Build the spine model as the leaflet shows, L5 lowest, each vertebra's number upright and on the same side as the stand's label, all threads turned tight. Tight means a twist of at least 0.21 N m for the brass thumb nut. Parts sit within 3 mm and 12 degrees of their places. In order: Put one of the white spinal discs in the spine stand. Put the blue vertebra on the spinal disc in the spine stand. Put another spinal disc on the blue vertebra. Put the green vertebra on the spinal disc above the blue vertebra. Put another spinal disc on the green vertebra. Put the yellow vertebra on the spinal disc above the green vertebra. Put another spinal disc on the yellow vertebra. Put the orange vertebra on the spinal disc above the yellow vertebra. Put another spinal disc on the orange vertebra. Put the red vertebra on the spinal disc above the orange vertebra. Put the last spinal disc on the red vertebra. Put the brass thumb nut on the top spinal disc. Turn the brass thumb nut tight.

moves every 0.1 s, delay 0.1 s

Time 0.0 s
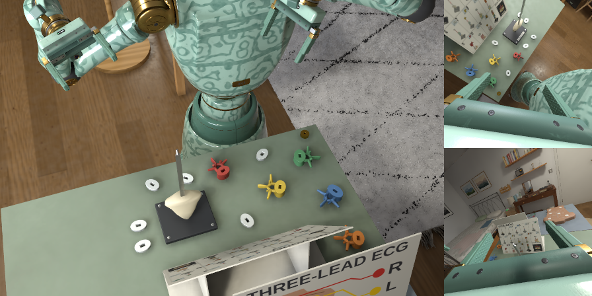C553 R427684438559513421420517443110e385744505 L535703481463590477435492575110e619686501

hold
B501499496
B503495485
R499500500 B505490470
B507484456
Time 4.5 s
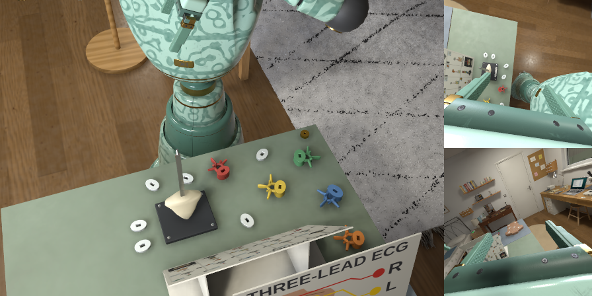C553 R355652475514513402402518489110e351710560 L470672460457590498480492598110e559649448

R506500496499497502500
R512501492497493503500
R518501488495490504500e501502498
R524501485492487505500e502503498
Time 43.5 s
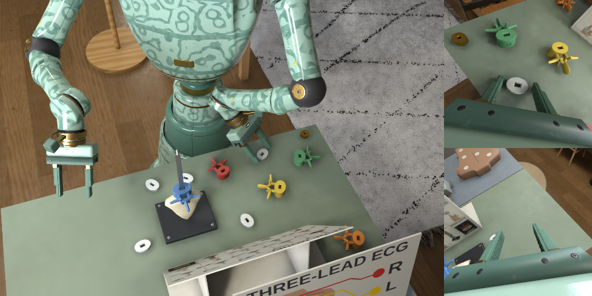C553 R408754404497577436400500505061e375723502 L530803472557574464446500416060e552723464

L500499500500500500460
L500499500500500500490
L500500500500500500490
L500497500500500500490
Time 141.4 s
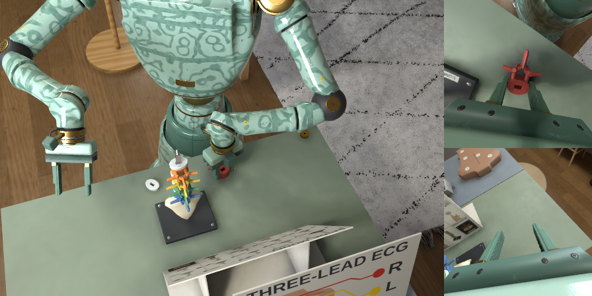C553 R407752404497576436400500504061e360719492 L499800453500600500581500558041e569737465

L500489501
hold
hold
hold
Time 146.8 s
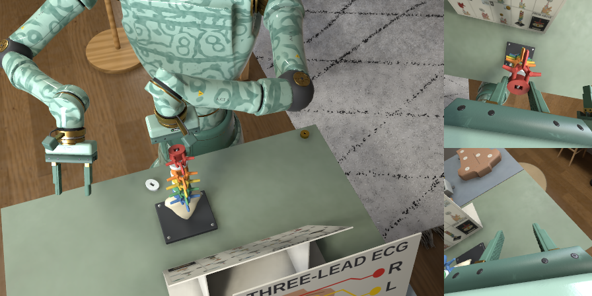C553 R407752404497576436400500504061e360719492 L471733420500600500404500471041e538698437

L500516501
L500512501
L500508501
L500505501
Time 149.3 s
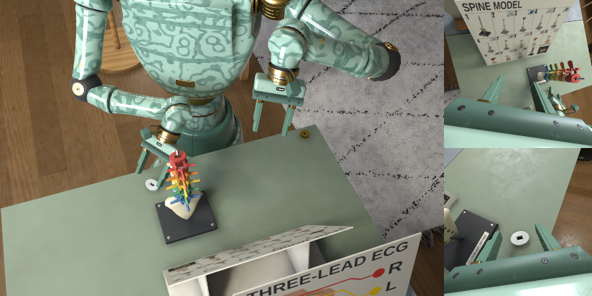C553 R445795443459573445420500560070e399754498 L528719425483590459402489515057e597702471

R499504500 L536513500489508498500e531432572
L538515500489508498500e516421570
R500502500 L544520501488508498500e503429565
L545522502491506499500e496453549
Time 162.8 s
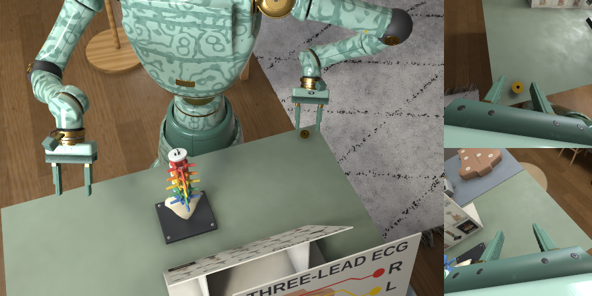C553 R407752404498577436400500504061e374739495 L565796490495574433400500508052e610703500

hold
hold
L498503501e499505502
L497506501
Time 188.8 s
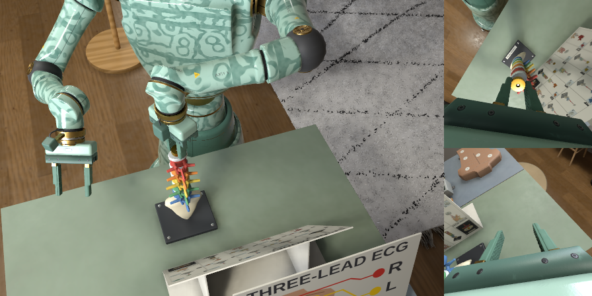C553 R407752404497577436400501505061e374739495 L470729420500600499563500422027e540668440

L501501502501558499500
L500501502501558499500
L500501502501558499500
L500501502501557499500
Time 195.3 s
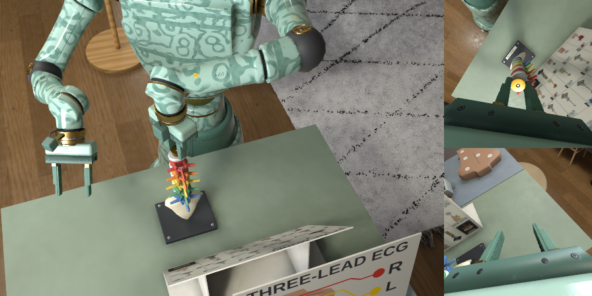C553 R407752404498577436400501505061e374739495 L470730420500600500563500422027e540669440

L500500502501557499500
L500500502501558499500
L500500502501557499500
L500501502501557499500
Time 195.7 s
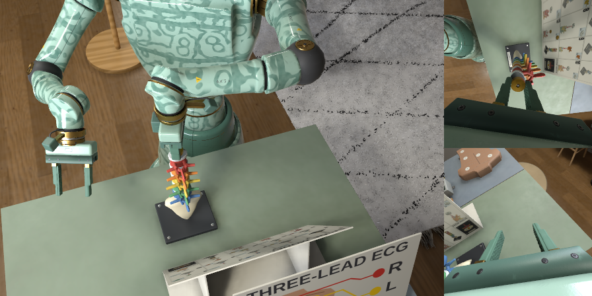C553 R407752404497577436400501505061e374739495 L471730420500600499474499403027e541679438

L500501502501557499500
L500501502502558499500
L500501502502557499500
L499501502502557499500e496523500
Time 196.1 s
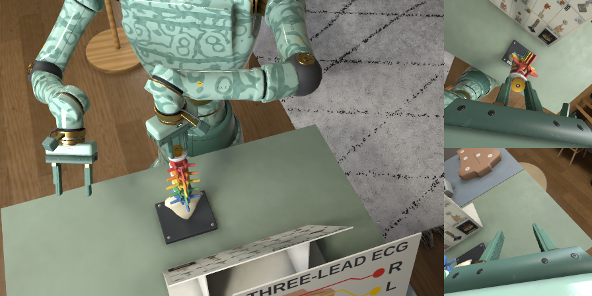C553 R407752404497577436400501505061e374739495 L471730420500600500411500454027e540687437

L499501502501557499500
L499501502501557499500
L499501502501557499500
L499501502502557499500e495510500
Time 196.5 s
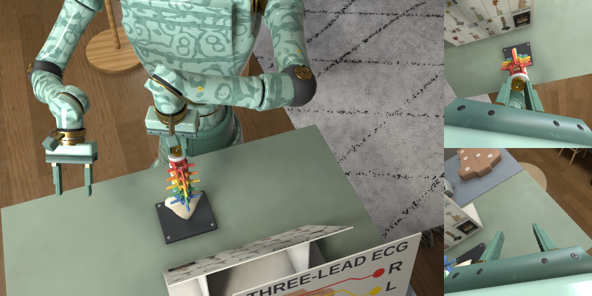C553 R408752404497577436400500505061e374739495 L471730420500600499406501534027e538695437

L499501502502557499500e498505500
L499501502501558499500e499502500
L499501502501557499500e499501500
L499501502501557499500e499501500
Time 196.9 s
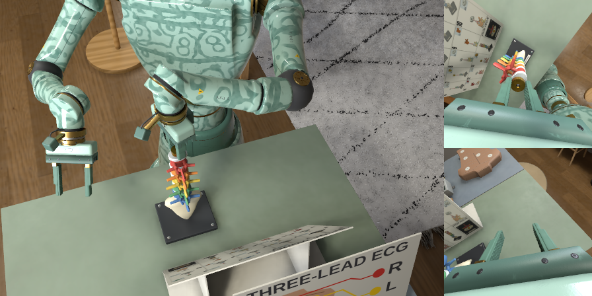C553 R408752404497577436400500505061e374739495 L471730420500600499462501592027e537696437

L499501502501545499500
L499501502501523500500
hold
hold
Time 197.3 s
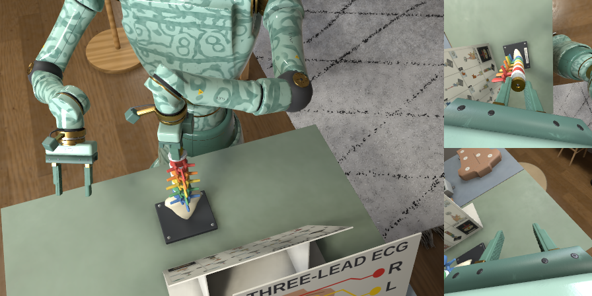C553 R407752404497577436400500505061e374739495 L471730420500600499512501599027e537697437

L499501502500500500514
hold
hold
L499499501
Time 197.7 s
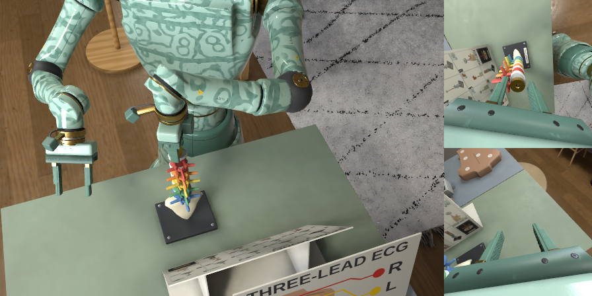C553 R407752404497577436400501505061e374739495 L471730420500600499512501599041e537698437

L500499501500496500500
L500499501500477500500
L500499501500456501500
L500499500499445501500
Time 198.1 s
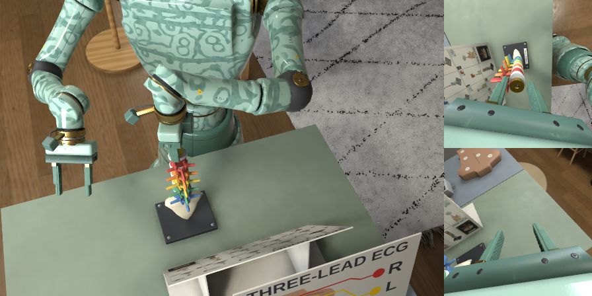C553 R407752404497577436400501505061e374739495 L471730420500600500490500600041e538694437

L501499500499443501500
L501499500499443501500
L501499500499443501500
L500499501499443500500
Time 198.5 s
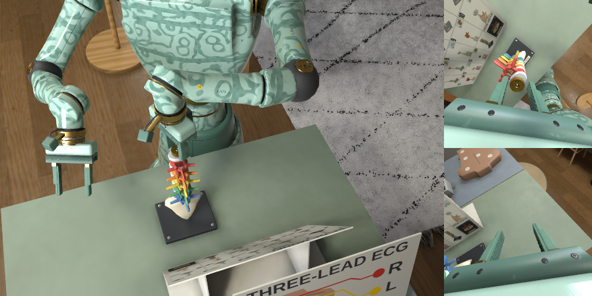C553 R407752404497577436400501505061e374739495 L471730420500600500420500560041e540685437

L500499501499443500500
L500499500499443501500
L501499500499443501500
L501499500499443501500
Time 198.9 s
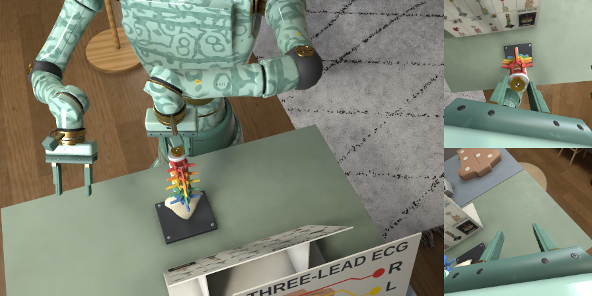C553 R407752404497577436400501505061e374739495 L470730420500600500402500481041e540676438

L501499501499443501500
L501499501499443501500
L500499501499443500500
L500499500499444500500
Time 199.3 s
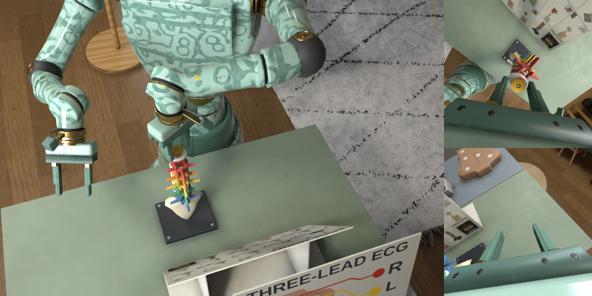C553 R407752404497577436400501505061e374739495 L471730420500600500448500414041e540668440

L500499500499444501500
L501499501499443501500
L501499501499443501500
L500499500499443501500
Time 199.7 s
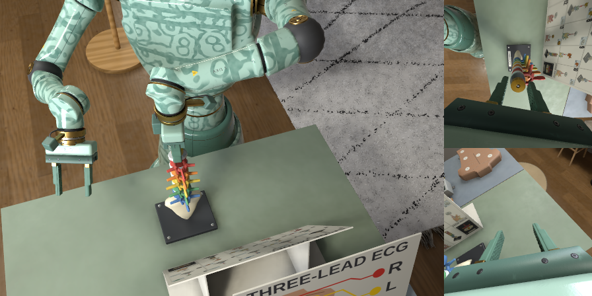C553 R407752404497577436400500505061e374739495 L471730420500600500528500404041e538660442

L500499500499443501500
L500499500499443501500
L501499501499444501500e497493503
L500499501499443501500e499498501
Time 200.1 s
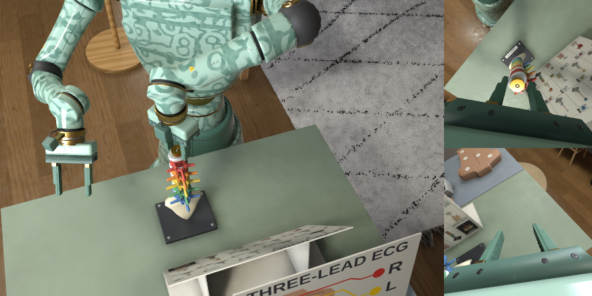C553 R407752404497577436400500505061e374739495 L470730420500600500590500456041e535654445

L501500500499443501500e501500500
L500499500499443501500e500500500
L500499501499447500460e500502499
L500500501500466500500
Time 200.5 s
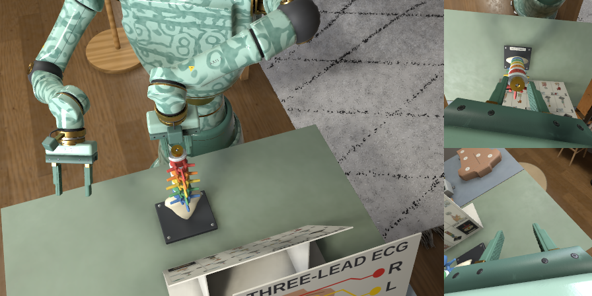C553 R407752404497577436400501505061e374739495 L471730420500600500596500526041e535654445

L501500501500487500500
L501500501
L501500501500504500500
L501500501500524500500
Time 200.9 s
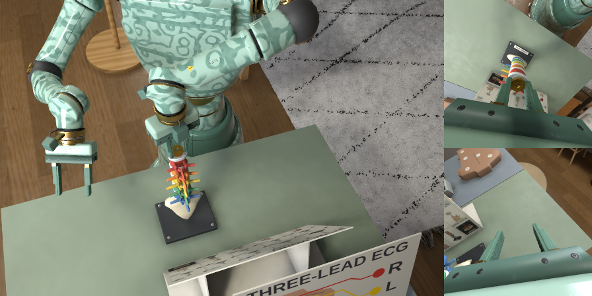C553 R407752404497577436400501505061e374739495 L470730420500600500584500554027e535654445

L501500501501545500500
L501500501501556499500
L501501501501558499500
L501501501501557499500
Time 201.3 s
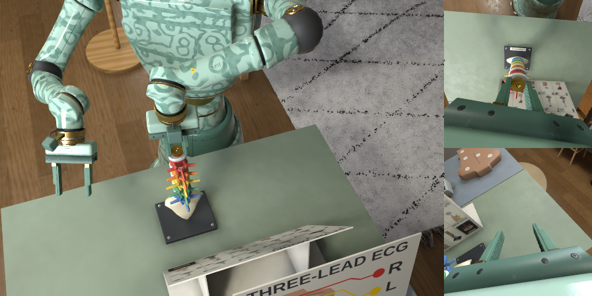C553 R407752404497577436400501505061e374739495 L470730420500600499600500494027e539662442

L501501501502557498500
L501501501502557498500
L500501501501558499500
L500501501501558499500
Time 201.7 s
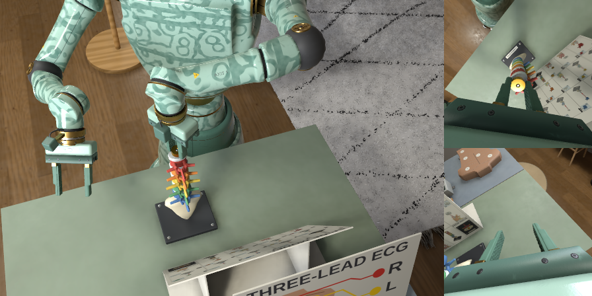C553 R407752404497577436400501505061e374739495 L471730420500600500563500423027e540670439

L500501502501557499500
L500501502501557499500
L500501502501558499500
L500501502501558499500
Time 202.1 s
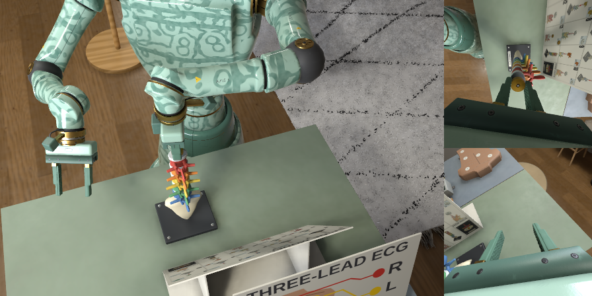C553 R407752404497577436400501505061e374739495 L471730420500600500496500400027e540676438

L500501502501558500500
L499501502502557500500
L499501502502557499500e496524499
L499501502501558499500
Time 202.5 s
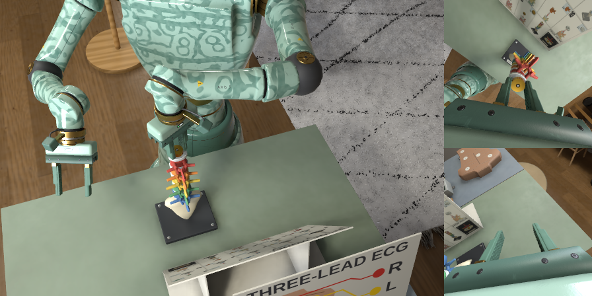C553 R407752404497577436400501505061e374739495 L471730420500600499423500436027e540684437

L499501502501558500500
L499501502502558499500
L499501502502558499500
L499501502501557499500e496515501
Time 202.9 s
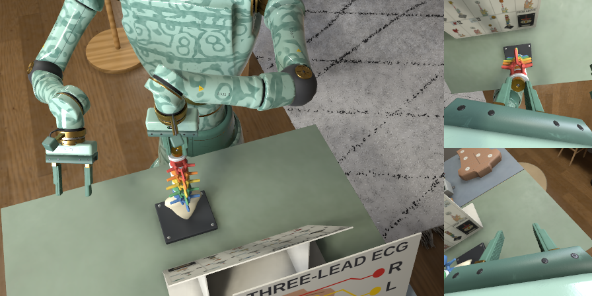C553 R408752404497577436400500505061e374739495 L471730420500600500403500524027e538695437

L499501502501557499500e497508500
L499501502501558499500e499502500
L499501502501558499500e499499500
L499501502501558499500e499500500
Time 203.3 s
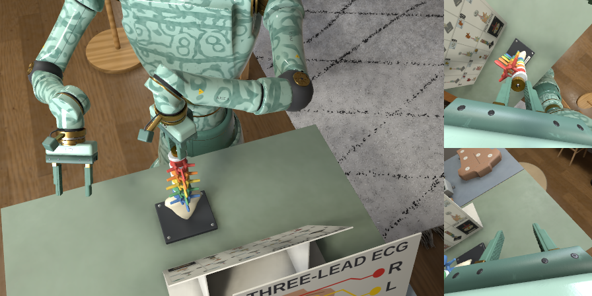C553 R408752404497577436400500505061e374739495 L471730420500600499452501588026e538696437

L499501502501554499500
L499501502501534499500
L499501502501513500500
hold
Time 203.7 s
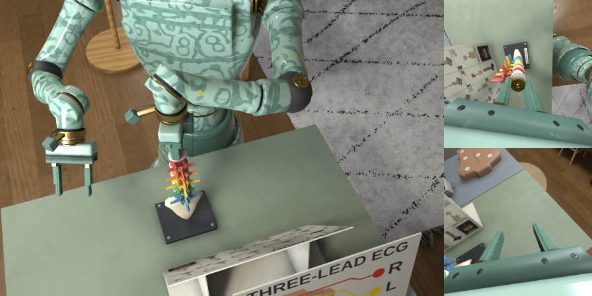C553 R407752404497577436400501505061e374739495 L471730420500600499510501600026e537698437

hold
L499501502500500500515
hold
hold
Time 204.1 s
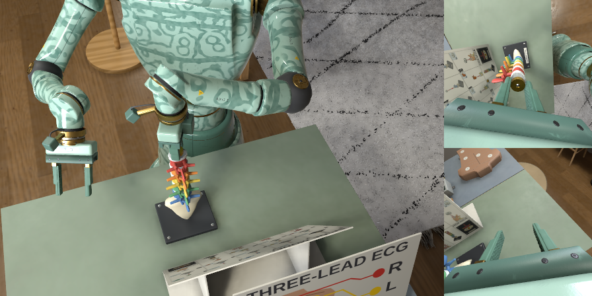C553 R407752404497577436400500505061e374739495 L471730420500600499512501599042e537698437

hold
L500499501501496500500
L500499501500477500500
L500499500499456500500
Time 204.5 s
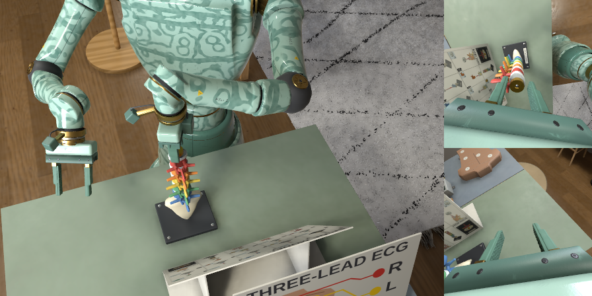C553 R407752404497577436400501505061e374739495 L471730420500600500499500600041e537697437

L500500500499445501500
L501499501499443501500
L501499500499443501500
L501499500499443501500
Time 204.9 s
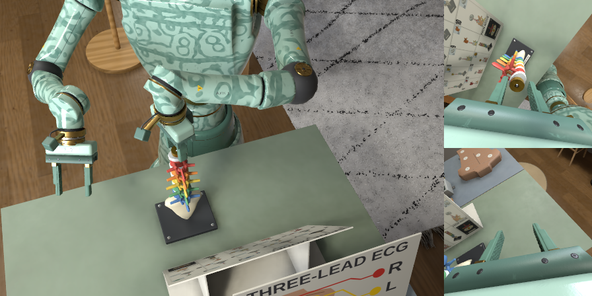C553 R407752404497577436400500505061e374739495 L471730420500600500426500568041e539688437

L500499500499443501500
L500499501499443501500
L501499501499444501500
L501499501499443500500
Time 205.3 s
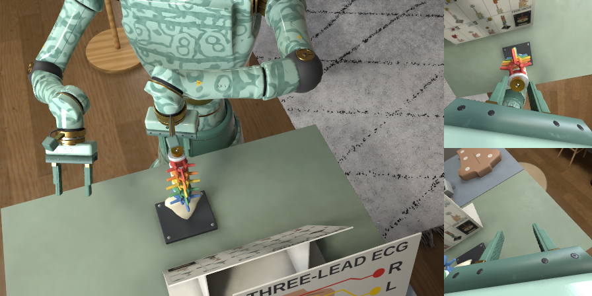C553 R407752404497577436400501505061e374739495 L470730420500600500400500502041e540682437

L501499500499443500500
L500499500499443501500
L500499500499443501500
L500499501499443501500
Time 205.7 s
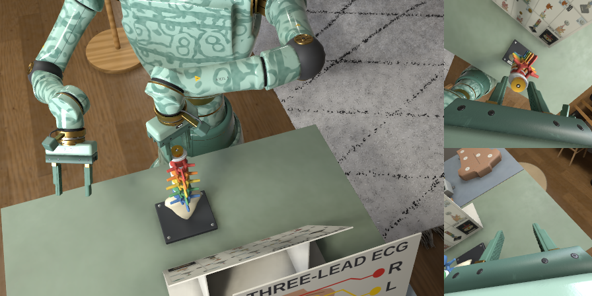C553 R407752404497577436400500505061e374739495 L471730420500600500439500421041e540671439

L500499501499443501500
L501499500499443501500
L501499500499443501500
L500499501499444501500
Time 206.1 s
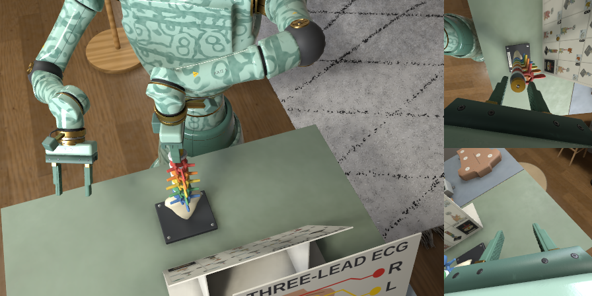C553 R407752404497577436400500505061e374739495 L471730420500600500518500402041e539663441

L500499501499444500500
L500499500499443500500
L501499500499443501500
L501499500499443501500e496489505
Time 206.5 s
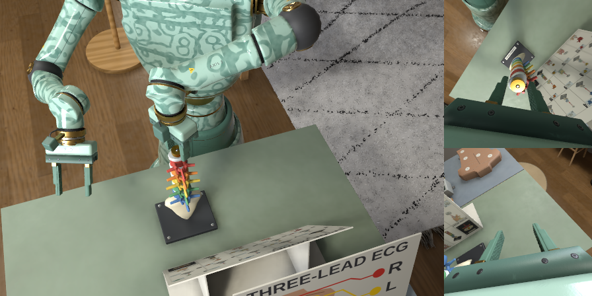C553 R407752404497577436400501505061e374739495 L471730420501600500585499447041e536655444

L500499501499443501500e498494503
L500499501499443501500e500498501
L500499500499443501500e501502499
L500499500499447501460e501502499
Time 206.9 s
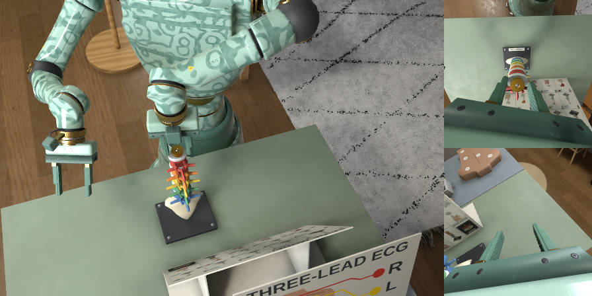C553 R407752404497577436400501505061e374739495 L471730420500600500596500527041e535654445

L501500500499466500500
hold
hold
L501499501500504500500
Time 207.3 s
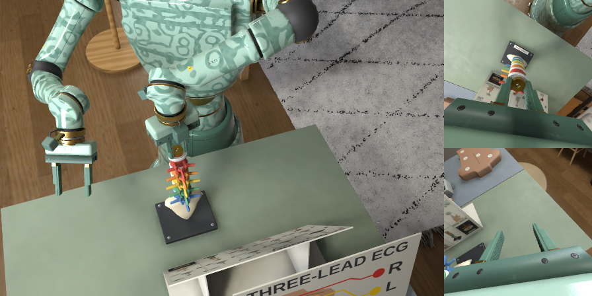C553 R407752404497577436400501505061e374739495 L470730420500600500584500554027e535653445

L501500501500523500500
L501500501501545500500
L501500501501556499500
L501500501501558499500
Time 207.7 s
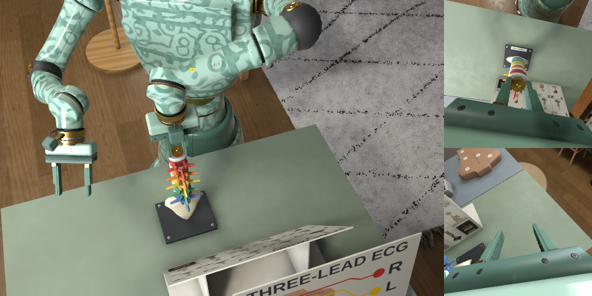C553 R407752404497577436400501505061e374739495 L470730420500600499600500504027e538659443

L501500502502557499500
L501500502502557498500
L501500502501557498500
L501500502501557499500
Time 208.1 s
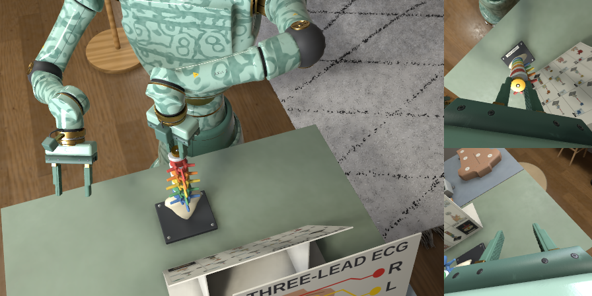C553 R407752404498577436400501505061e374739495 L470730420500600500571500430027e540668440

L501500502501558499500
L500500502501558499500
L500501502501557499500
L500501501501557499500
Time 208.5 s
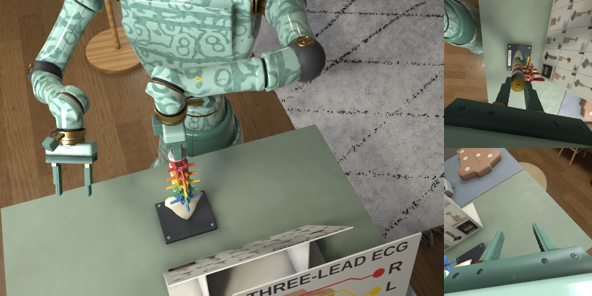C553 R408752404497577436400500505061e374739495 L471730420500600500495500400027e541676438

L500501502501557499500
L500501502501558499500
L499501502502557499500
L499501502502557499500
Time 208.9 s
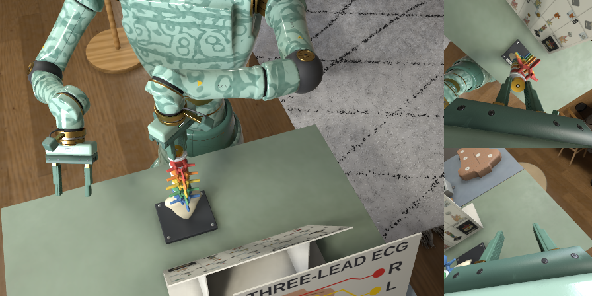C553 R407752404497577436400501505061e374739495 L471730420500600499430499429026e541682437

L499501502502558499500e496523499
L499501502502558499500
L499501502502558499500
L499501502501558499500
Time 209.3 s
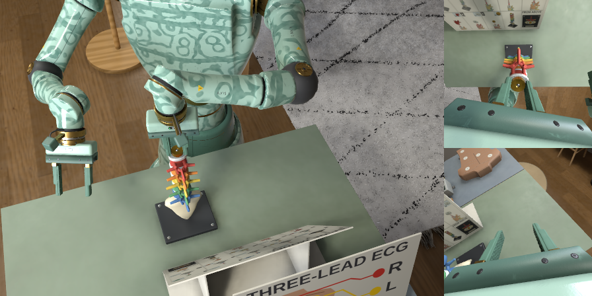C553 R408752404497577436400501505061e374739495 L471730420500600500401500513027e539692437

L499501501501558499500
L499501501501558499500e496510501
L498500501501558499500e497501500
L499500502501558499500e499498500
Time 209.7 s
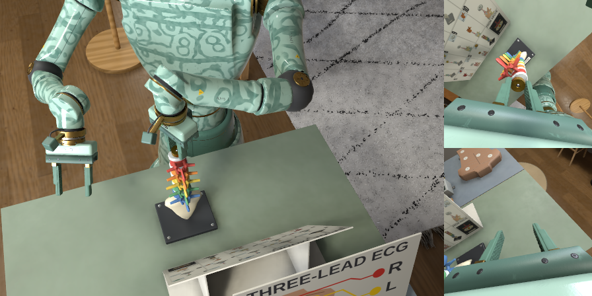C553 R407752404497577436400500505061e374739495 L471730420500600500434500575027e537697437

L499500502501559499500e499501500
L499500502501554499500e499502500
L499500502500535500500
L499499502500514500500
